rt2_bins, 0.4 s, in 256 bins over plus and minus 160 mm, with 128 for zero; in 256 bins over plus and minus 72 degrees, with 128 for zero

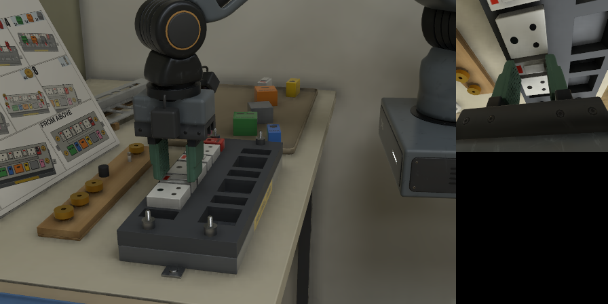R 501 339 72, -1 0 -100, -99 13 1, 36. Base. Camera 345 1098 381, 11 -93 -35, -99 -11 -1

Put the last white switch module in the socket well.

0 121 79 144 128 128 132 159 128 128 128
